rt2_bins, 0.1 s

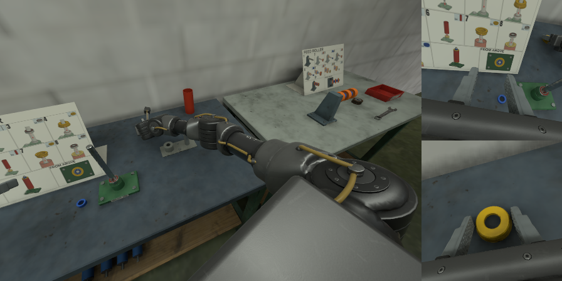R 847 -220 22, 80 -23 -56, -28 -96 0, 58. L 604 223 213, 75 -34 -56, -41 -91 0, 41. Base. Head -39 44. Camera 114 -52 567, 56 -46 -69, -63 -77 0

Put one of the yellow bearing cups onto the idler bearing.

0 128 128 128 128 128 128 230 128 128 128 128 128 128 159 128 128 128 128 128
